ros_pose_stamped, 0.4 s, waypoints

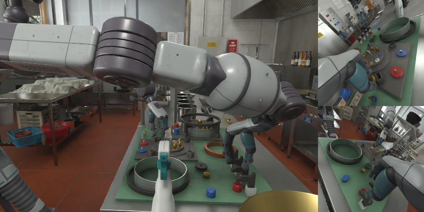R 853 -187 127, -1 2 -100, -38 92 2, 45, tips 21 25 154, 30 91 155, 6 91 155. L 624 266 64, 1 -2 -100, -67 74 -2, 18, tips 21 -31 154, 23 -85 155, 9 -55 93. Camera 530 -848 466, 8 97 -22, 100 -9 1
right_pose: {position: {x: 0.8533, y: -0.1875, z: 0.1274}, orientation: {x: 0.196, y: -0.981, z: -0.009, w: 0.002}}
right_gripper: {position: 0.0450}
right_thumb: {thumb_x: 0.0215, thumb_y: 0.0255, thumb_z: 0.1535}
right_index: {index_x: 0.0297, index_y: 0.0908, index_z: 0.1548}
right_middle: {middle_x: 0.0059, middle_y: 0.0910, middle_z: 0.1548}
left_pose: {position: {x: 0.6242, y: 0.2663, z: 0.0636}, orientation: {x: -0.358, y: 0.934, z: -0.010, w: 0.000}}
left_gripper: {position: 0.0181}
left_thumb: {thumb_x: 0.0210, thumb_y: -0.0312, thumb_z: 0.1535}
left_index: {index_x: 0.0229, index_y: -0.0846, index_z: 0.1548}
left_middle: {middle_x: 0.0088, middle_y: -0.0547, middle_z: 0.0927}

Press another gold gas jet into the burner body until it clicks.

right_pose: {position: {x: 0.8535, y: -0.1873, z: 0.1281}, orientation: {x: 0.195, y: -0.981, z: -0.009, w: 0.002}}
right_gripper: {position: 0.0455}
right_thumb: {thumb_x: 0.0213, thumb_y: 0.0247, thumb_z: 0.1537}
right_index: {index_x: 0.0297, index_y: 0.0912, index_z: 0.1549}
right_middle: {middle_x: 0.0059, middle_y: 0.0909, middle_z: 0.1549}
left_pose: {position: {x: 0.6253, y: 0.2655, z: 0.0533}, orientation: {x: -0.358, y: 0.934, z: -0.010, w: 0.001}}
left_gripper: {position: 0.0182}
left_thumb: {thumb_x: 0.0211, thumb_y: -0.0310, thumb_z: 0.1536}
left_index: {index_x: 0.0228, index_y: -0.0847, index_z: 0.1548}
left_middle: {middle_x: 0.0087, middle_y: -0.0545, middle_z: 0.0922}
